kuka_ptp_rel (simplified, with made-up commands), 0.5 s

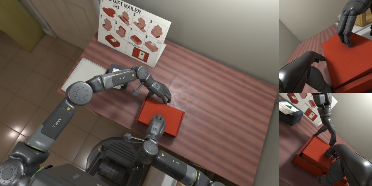R joints 62 47 -81 137 23 -91 82, 388 -129 983, 14 0 -99, 99 4 14, 70, tips 15 4 125, 21 90 125, 4 89 125, -13 86 122, -29 87 109. L joints 87 -1 -122 40 -13 53 106, 537 -96 944, -17 -18 -97, -8 98 -17, 95, tips 17 9 123, 21 -96 127, 4 -106 125, -12 -107 122, -28 -105 102. Torso joints 369. Base. Camera 273 -99 1870, 26 12 -96, 44 -90 1

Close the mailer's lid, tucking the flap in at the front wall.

R: PTP_REL {A1 -0.15, A2 -0.51, A3 0.72, A4 -2.47, A5 6.80, A6 0.45, A7 -1.37}
R: GRIP(72.2)
R: SET_thumb({thumb_x -0.1, thumb_y 2.6, thumb_z 0.1})
R: SET_index({index_x 0.0, index_y -5.8, index_z 1.2})
R: SET_middle({middle_x 0.1, middle_y -0.2, middle_z 0.1})
L: PTP_REL {A1 13.15, A2 2.33, A3 0.44, A4 12.94, A5 -17.26, A6 0.00, A7 16.50}
L: GRIP(96.0)
L: SET_thumb({thumb_x -1.1, thumb_y 4.0, thumb_z -0.1})
L: SET_index({index_x -0.3, index_y -12.0, index_z -3.4})
